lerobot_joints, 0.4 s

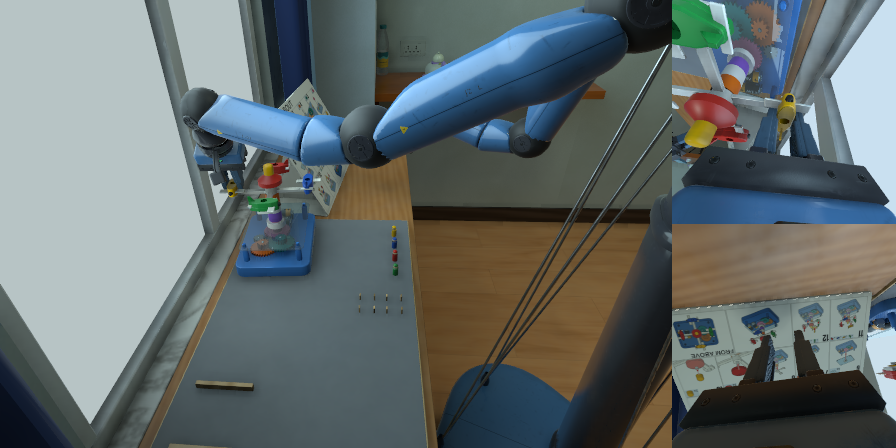R joints 13 11 89 32 -63 -44, 647 -237 968, 68 33 -66, -44 90 0, 30. L joints 5 52 48 24 -89 -67, 749 188 1061, 20 -39 -90, 89 45 0, 22. Torso joints 778. Base. Camera 132 819 1502, 41 -73 -55, -88 -47 -4
{"right_j1.pos": 12.9, "right_j2.pos": 11.4, "right_j3.pos": 89.0, "right_j4.pos": 32.3, "right_j5.pos": -62.9, "right_j6.pos": -44.4, "right_grip.pos": 31, "left_j1.pos": 5.4, "left_j2.pos": 51.8, "left_j3.pos": 47.6, "left_j4.pos": 24.0, "left_j5.pos": -89.2, "left_j6.pos": -66.9, "left_grip.pos": 23, "t1.pos": 778.3, "forward.pos": 0.0, "left.pos": 0.0, "turn_left.pos": 0.0}

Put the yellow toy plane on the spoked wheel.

{"right_j1.pos": 12.9, "right_j2.pos": 11.4, "right_j3.pos": 89.0, "right_j4.pos": 32.3, "right_j5.pos": -62.9, "right_j6.pos": -44.4, "right_grip.pos": 32, "left_j1.pos": 5.4, "left_j2.pos": 51.9, "left_j3.pos": 47.5, "left_j4.pos": 24.0, "left_j5.pos": -89.3, "left_j6.pos": -66.9, "left_grip.pos": 39, "t1.pos": 778.2, "forward.pos": 0.0, "left.pos": -0.2, "turn_left.pos": 0.0}
